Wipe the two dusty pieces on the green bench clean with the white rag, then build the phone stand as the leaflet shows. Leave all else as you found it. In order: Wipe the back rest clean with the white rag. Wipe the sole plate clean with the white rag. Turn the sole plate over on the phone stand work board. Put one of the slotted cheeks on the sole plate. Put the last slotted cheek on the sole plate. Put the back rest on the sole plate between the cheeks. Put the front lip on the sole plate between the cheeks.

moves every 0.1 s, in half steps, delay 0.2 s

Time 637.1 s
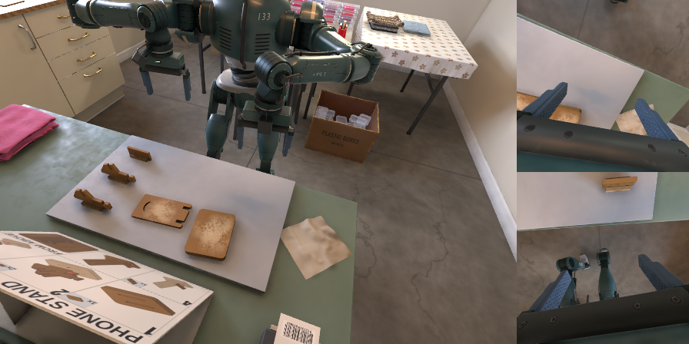C547 R440607427500600500401500515110e377564466 L512611376499600499599500485110e575566417

hold
B504500498
B515501494
B529502488
B542504482
B552504477
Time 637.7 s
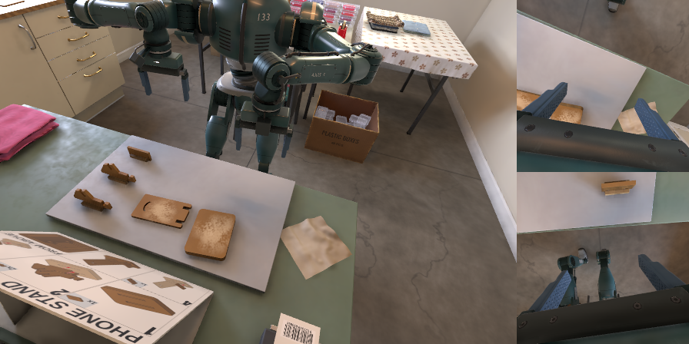C547 R438607423500600500401500517110e376564463 L509610371499600499599500484110e573566410

B559504475
B561504474
B558504475
B552504478
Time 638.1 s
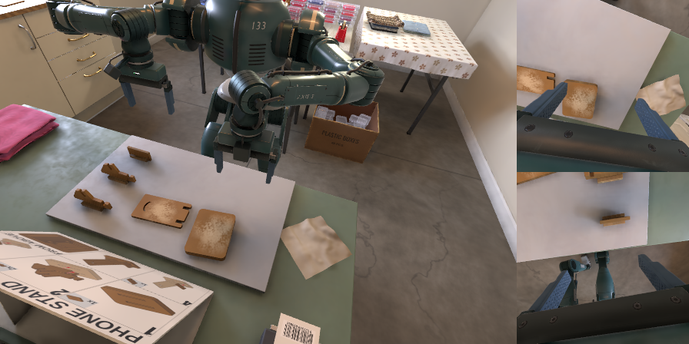C547 R430608403500600500403500524110e370564448 L497611346499600499597500477110e563566381

B543503482
B531502486
B516501492
hold
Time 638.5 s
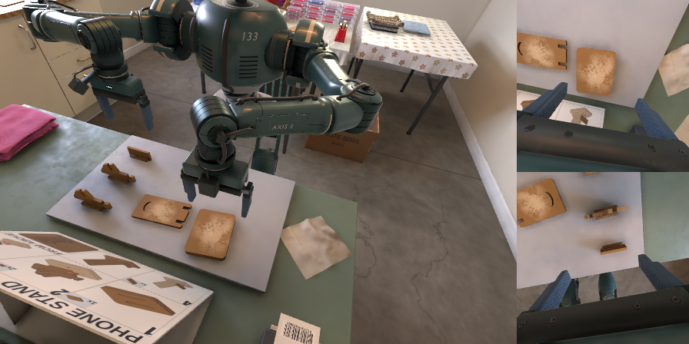C547 R422608387500600501405500530110e365564436 L486611327500600500596500471110e554566358

hold
hold
hold
hold
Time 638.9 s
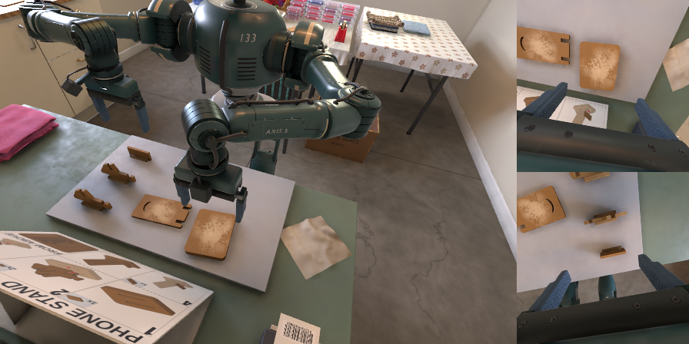C547 R422607387500600500405500530110e365564436 L485611326499600499596500471110e553566357

hold
L532508500500514500460
L566518499500530500460
L597526499502542500460
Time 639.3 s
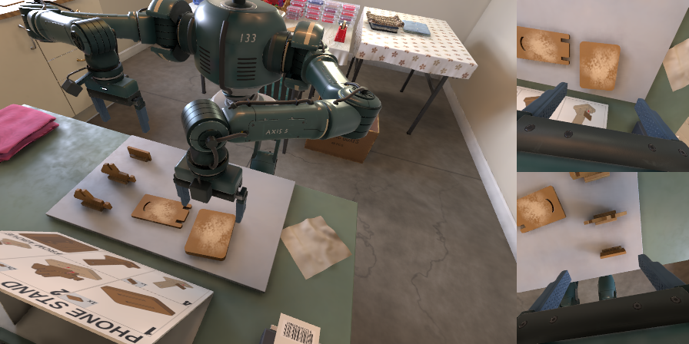C547 R421608387500600500405500530110e365564436 L487611326500600499594500467104e556566357

L609528498502550500464
L613530497500552500500
L615530499500552500500e590510540
L615530499502552498500e584506544
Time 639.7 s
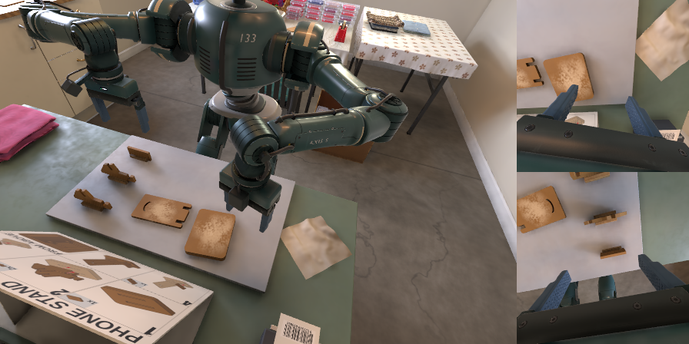C547 R421607387500600500405500530110e365564436 L509617325499600500578500437068e575571363

L615530499502554498500e577508547
L613530497500554500500e571508550
L611530496500552500500
L599526499500546500500
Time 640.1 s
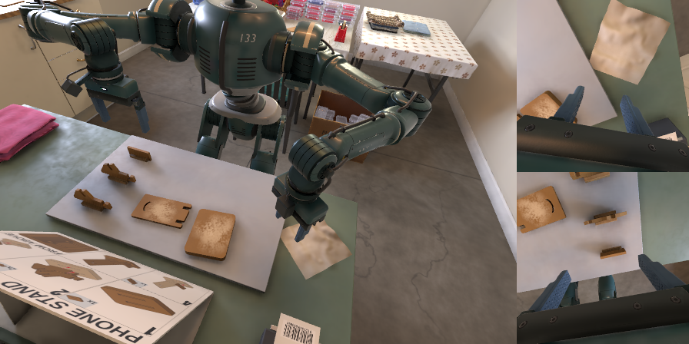C547 R421608387500600500405500530110e365564436 L534624325499600500547500412059e592572373

L581522499500536498500
L546510499500522498500
L516504500
hold
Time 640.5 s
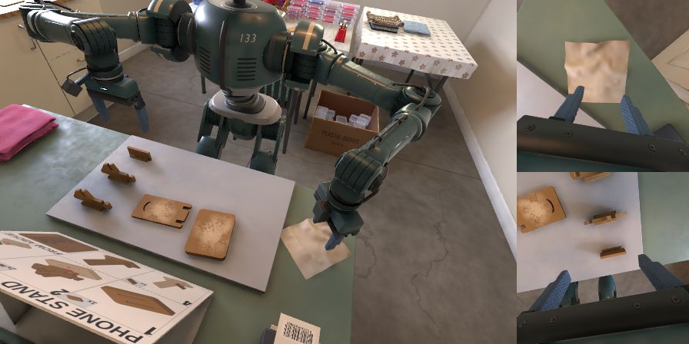C547 R422607387500600500405500530110e365564436 L551628324500600500522500403059e601573381

hold
L497522508
L496544516
L498558518500498500500
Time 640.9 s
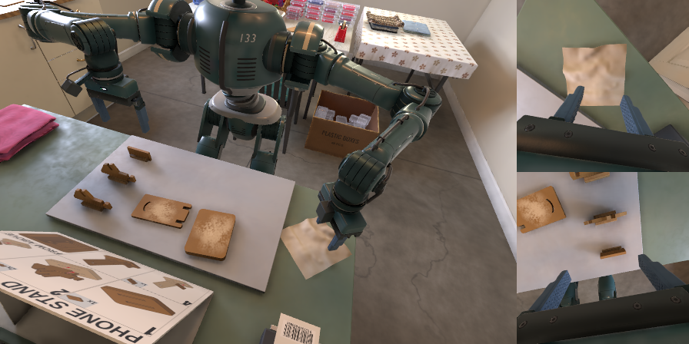C547 R421607387500600500405500530110e365564435 L551630325500600500522500402059e601574381

L498560514
L499558508
L500550502
L500536500
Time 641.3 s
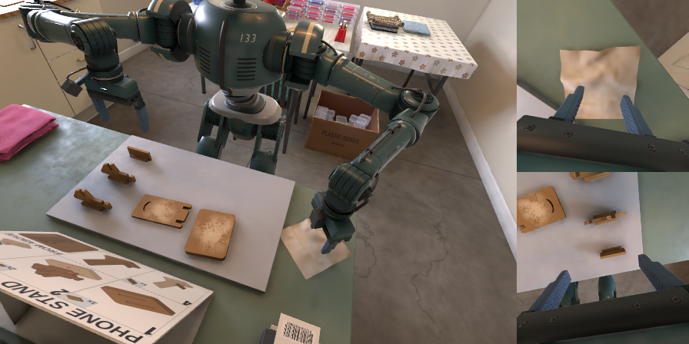C547 R421607387500600500405500530110e365564435 L550642328500600500523500403059e602577382

L500524500
L500512500
hold
hold
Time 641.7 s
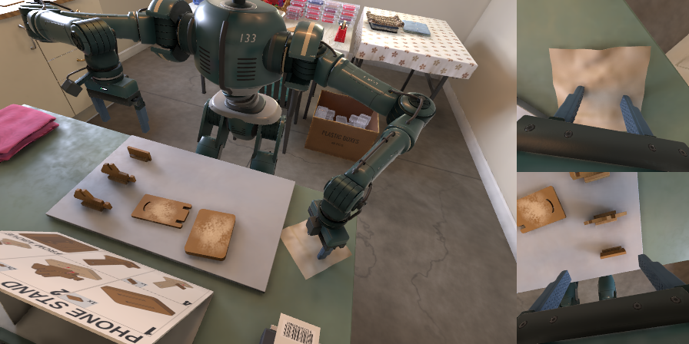C547 R421607387500600500405500530110e365564435 L550648328500600500523500403059e601579382

L502504500500500500490
L502504500500500500490
L504504502502500500490
L504504500502500500490
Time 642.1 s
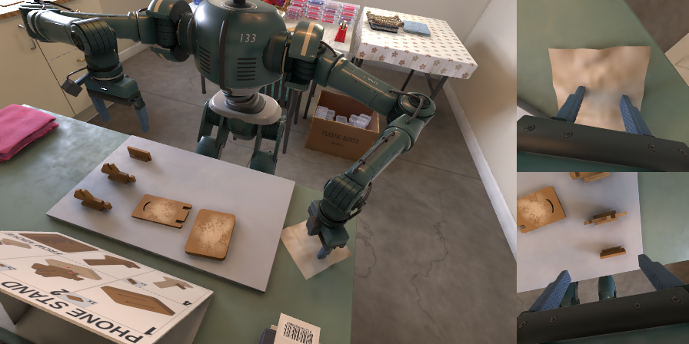C547 R421607387500600500405500530110e365564435 L550648328500600499523499403050e601579382

L504504500500500500490
L504504502500500500490
L506504503502500498490
L504504502502500498490
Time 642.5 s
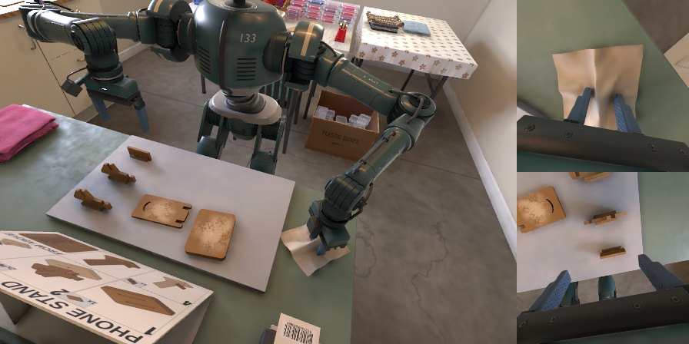C547 R421607387500600500405500530110e365564435 L551648328500600499523499403030e602579382

L504504500500500500490
L504504502500500500490
L504504502502500500491
L502504500502500500495
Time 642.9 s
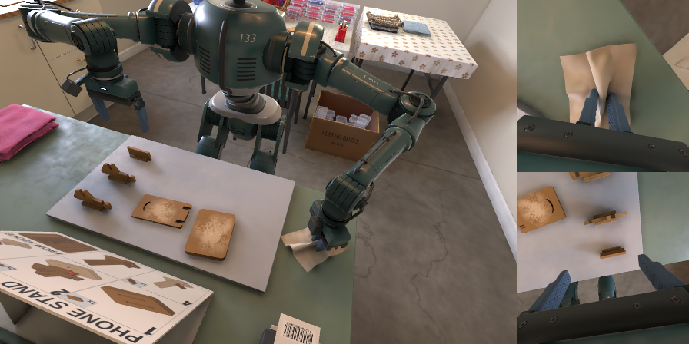C547 R421607387500600500405500530110e365564435 L551648328500600499523499403010e602579383

hold
hold
hold
L500476502
L492448501
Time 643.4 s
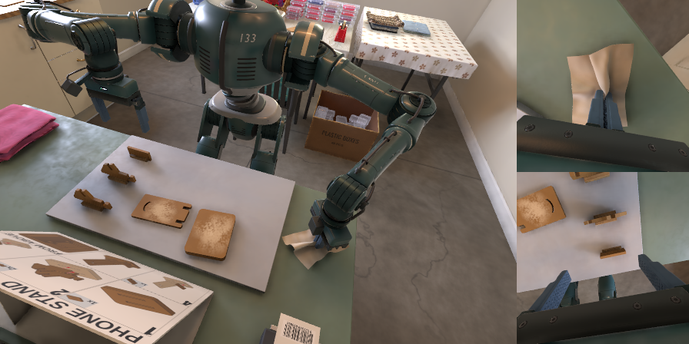C547 R421607387500600500405500530110e365564435 L552648328499600500523500403002e602579383

L463438504e488480485
L430448512e477484473
L406466516e460492459
L391478518
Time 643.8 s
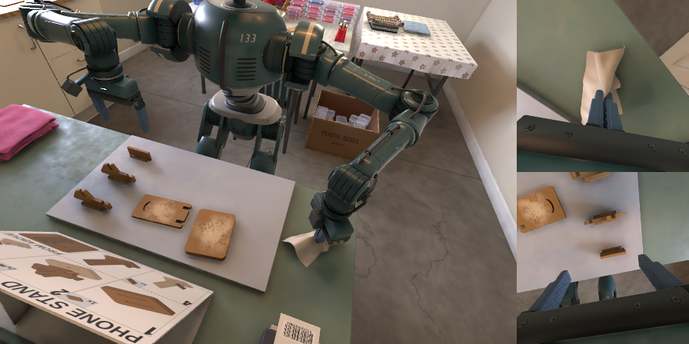C547 R422607387500600500405500530110e365564435 L547638329500600500523500403002e600576380

L383484517
L383484519
L385484519500500500500
L385484519e419496455
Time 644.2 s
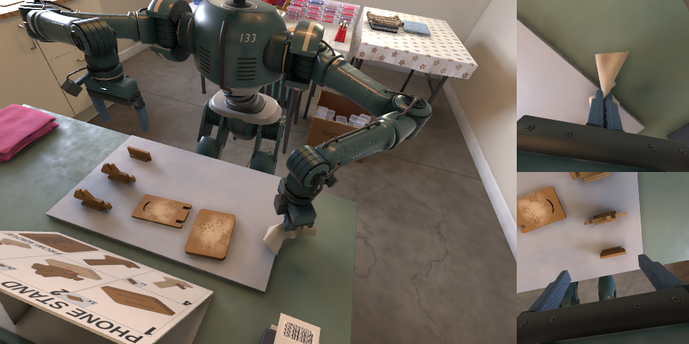C547 R421607387500600500405500530110e365564435 L523633333500600500523500403002e587576369

L385486517e410490458
L385486517
L385484519
L387486519
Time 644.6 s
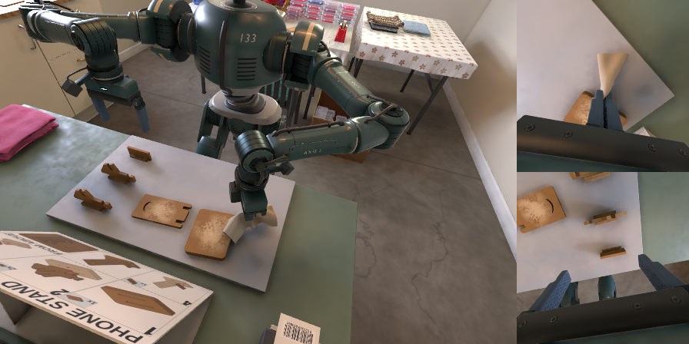C547 R421607387500600500405500530110e365564435 L499630337500600500523500403002e567575360

L399486517
L420488513498502500500
L455494507
L486498502500500500500
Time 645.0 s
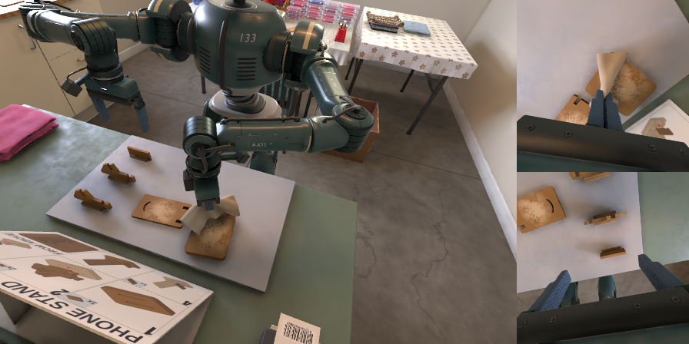C547 R421607387500600500405500530110e365564435 L476627341500600500523500403002e548575356

L500500500
hold
hold
hold
